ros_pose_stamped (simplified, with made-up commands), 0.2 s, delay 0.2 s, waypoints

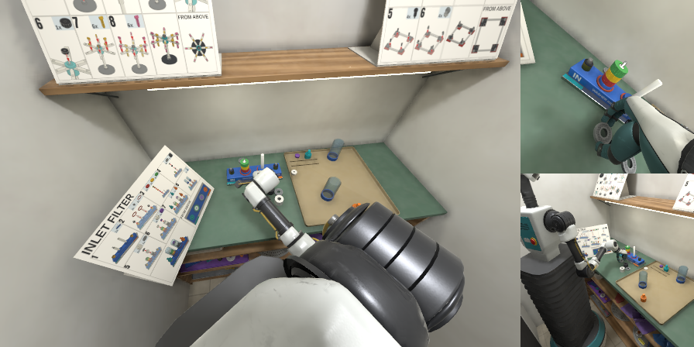R 432 -336 41, 0 0 -100, 88 -47 0, 34, tips 15 20 124, 24 69 125, 6 70 125, -10 41 61, -22 40 55. Base. Head -38 50. Camera 51 -51 720, 51 -39 -77, -62 -79 0
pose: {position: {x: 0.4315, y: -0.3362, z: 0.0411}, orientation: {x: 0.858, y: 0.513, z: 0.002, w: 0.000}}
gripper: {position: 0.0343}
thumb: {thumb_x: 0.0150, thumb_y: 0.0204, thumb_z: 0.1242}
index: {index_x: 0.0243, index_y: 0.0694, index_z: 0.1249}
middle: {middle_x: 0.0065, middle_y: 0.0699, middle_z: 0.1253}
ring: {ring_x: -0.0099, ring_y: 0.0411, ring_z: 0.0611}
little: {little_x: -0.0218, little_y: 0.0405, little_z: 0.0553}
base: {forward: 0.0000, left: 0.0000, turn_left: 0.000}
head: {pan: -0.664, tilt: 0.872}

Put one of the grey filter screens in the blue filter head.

pose: {position: {x: 0.4400, y: -0.3463, z: 0.1201}, orientation: {x: 0.858, y: 0.513, z: 0.000, w: 0.000}}
gripper: {position: 0.0197}
thumb: {thumb_x: 0.0155, thumb_y: 0.0255, thumb_z: 0.1235}
index: {index_x: 0.0239, index_y: 0.0671, index_z: 0.1244}
middle: {middle_x: 0.0065, middle_y: 0.0682, middle_z: 0.1250}
ring: {ring_x: -0.0100, ring_y: 0.0404, ring_z: 0.0615}
little: {little_x: -0.0215, little_y: 0.0406, little_z: 0.0554}
base: {forward: 0.0000, left: 0.0000, turn_left: -0.001}
head: {pan: -0.661, tilt: 0.873}
